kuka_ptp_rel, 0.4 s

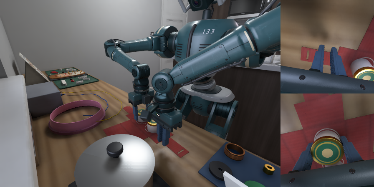R joints 87 30 -105 113 -99 76 2, 373 -80 808, 0 0 -100, -99 13 0, 56. L joints 107 23 -127 100 -78 59 -120, 444 106 823, -1 1 -100, -14 -99 -1, 14. Torso joints 339. Base. Camera 744 344 1147, -60 -70 -38, -75 66 -3

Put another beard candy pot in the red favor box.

R: PTP_REL {A1 -0.62, A2 -0.34, A3 -0.29, A4 -0.52, A5 -0.55, A6 -0.34, A7 0.47}
R: GRIP(80.3)
